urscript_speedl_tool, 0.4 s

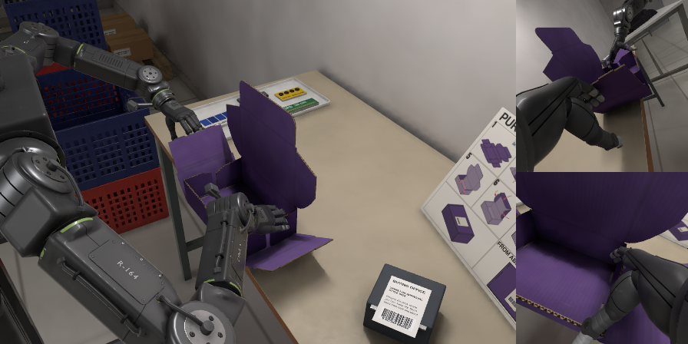R -40 740 772, -27 89 37, 85 5 52, 81, tips 15 -32 88, 18 110 90, 5 110 91, -12 112 87, -26 105 71. L -218 709 1076, 23 91 -35, -72 40 56, 62, tips 13 -2 105, 17 -76 105, 3 -76 106, -11 -77 102, -23 -78 90. Base. Camera 802, -2 60 80, 100 3 0

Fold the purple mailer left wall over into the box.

speedl(in_tool([-0.001, 0.000, 0.000, 0.00, 0.00, 0.00]), a=5) # right
rq_move(0) # right
set_thumb([0.000, 0.003, 0.000]) # right
set_index([0.000, 0.000, 0.000]) # right
set_middle([0.000, 0.000, 0.000]) # right
set_ring([0.003, -0.001, 0.000]) # right
set_little([0.000, 0.000, 0.000]) # right
speedl(in_tool([0.035, -0.184, 0.017, 0.01, -0.10, 0.46]), a=5) # left
rq_move(60) # left
set_thumb([0.000, 0.000, 0.000]) # left
set_index([0.000, 0.000, 0.000]) # left
set_middle([0.000, 0.000, 0.000]) # left
set_ring([0.000, 0.000, 0.000]) # left
set_little([0.000, 0.000, 0.000]) # left
set_base([0.000, 0.000, 0.000])
